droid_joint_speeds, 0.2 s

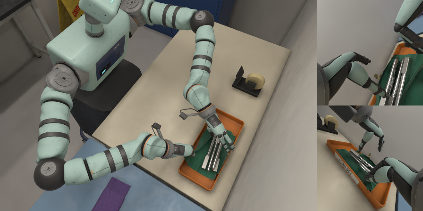R joints 80 74 -70 114 63 -40 73, 585 -143 58, 13 34 -93, 91 32 25, 0, tips 9 40 104, 15 39 104, 1 43 108. L joints 113 33 -96 85 51 -56 96, 671 -65 98, 43 -5 -90, -81 43 -41, 81, tips 13 11 103, 18 -86 105, 4 -89 106. Torso joints 150. Base. Camera 654 -457 883, -28 44 -85, 85 52 -1

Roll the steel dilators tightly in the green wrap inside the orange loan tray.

[0.00, 0.00, 0.00, 0.00, 0.00, 0.00, 0.00, 1.00, 0.000, 0.000, 0.000, 0.000, 0.000, 0.000, 0.000, 0.000, 0.000, -0.05, -0.17, 0.01, -0.40, -0.21, 0.72, -0.58, 0.00, 0.000, 0.000, 0.000, 0.000, 0.000, 0.000, 0.000, 0.000, 0.000, 0.000, 0.000, 0.000, 0.00]
